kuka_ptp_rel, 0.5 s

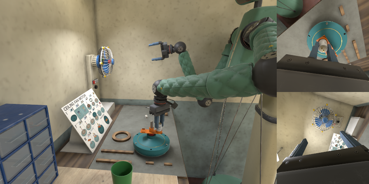R joints 19 -6 -27 134 -21 -76 78, 702 2 1346, 98 11 -17, -10 -42 -90, 110. L joints 39 77 -65 122 66 -75 13, 549 446 980, 1 0 -100, 54 84 1, 27. Torso joints 899. Base. Camera 401 1270 1403, 30 -92 -27, -95 -31 0

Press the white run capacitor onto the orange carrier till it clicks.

L: PTP_REL {A1 -0.03, A2 -0.05, A3 -0.01, A4 -0.05, A5 -0.04, A6 0.02, A7 0.00}
L: GRIP(0.4)
